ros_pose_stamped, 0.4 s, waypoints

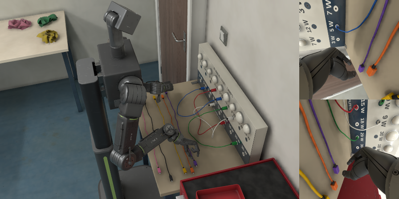R 346 -255 49, 14 -66 -74, 99 12 9, 11, tips 12 23 104, 12 56 105, 6 36 63, -8 33 55, -18 32 50. L 351 308 48, 0 72 -69, -100 0 0, 12, tips 13 -22 105, 13 -57 106, 5 -36 62, -8 -34 55, -18 -33 50. Base. Camera -55 -1282 1440, 13 73 -67, 97 -23 -6
right_pose: {position: {x: 0.3461, y: -0.2550, z: 0.0486}, orientation: {x: 0.632, y: 0.685, z: -0.208, w: 0.297}}
right_gripper: {position: 0.0109}
right_thumb: {thumb_x: 0.0125, thumb_y: 0.0226, thumb_z: 0.1045}
right_index: {index_x: 0.0124, index_y: 0.0559, index_z: 0.1049}
right_middle: {middle_x: 0.0056, middle_y: 0.0361, middle_z: 0.0626}
right_ring: {ring_x: -0.0082, ring_y: 0.0335, ring_z: 0.0553}
right_little: {little_x: -0.0182, little_y: 0.0324, little_z: 0.0503}
left_pose: {position: {x: 0.3514, y: 0.3077, z: 0.0485}, orientation: {x: -0.652, y: 0.649, z: 0.277, w: 0.278}}
left_gripper: {position: 0.0116}
left_thumb: {thumb_x: 0.0128, thumb_y: -0.0223, thumb_z: 0.1045}
left_index: {index_x: 0.0129, index_y: -0.0565, index_z: 0.1055}
left_middle: {middle_x: 0.0050, middle_y: -0.0365, middle_z: 0.0625}
left_ring: {ring_x: -0.0084, ring_y: -0.0340, ring_z: 0.0550}
left_little: {little_x: -0.0183, little_y: -0.0329, little_z: 0.0499}
base: {forward: 0.0000, left: 0.0000, turn_left: 0.000}

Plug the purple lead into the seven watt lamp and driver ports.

right_pose: {position: {x: 0.3459, y: -0.2604, z: 0.0305}, orientation: {x: 0.651, y: 0.653, z: -0.269, w: 0.280}}
right_gripper: {position: 0.0038}
right_thumb: {thumb_x: 0.0130, thumb_y: 0.0265, thumb_z: 0.1040}
right_index: {index_x: 0.0128, index_y: 0.0533, index_z: 0.1044}
right_middle: {middle_x: 0.0051, middle_y: 0.0362, middle_z: 0.0617}
right_ring: {ring_x: -0.0082, ring_y: 0.0345, ring_z: 0.0553}
right_little: {little_x: -0.0181, little_y: 0.0324, little_z: 0.0504}
left_pose: {position: {x: 0.3518, y: 0.3177, z: 0.0270}, orientation: {x: -0.651, y: 0.653, z: 0.273, w: 0.275}}
left_gripper: {position: 0.0024}
left_thumb: {thumb_x: 0.0133, thumb_y: -0.0278, thumb_z: 0.1031}
left_index: {index_x: 0.0134, index_y: -0.0511, index_z: 0.1041}
left_middle: {middle_x: 0.0050, middle_y: -0.0365, middle_z: 0.0615}
left_ring: {ring_x: -0.0084, ring_y: -0.0340, ring_z: 0.0548}
left_little: {little_x: -0.0180, little_y: -0.0329, little_z: 0.0496}
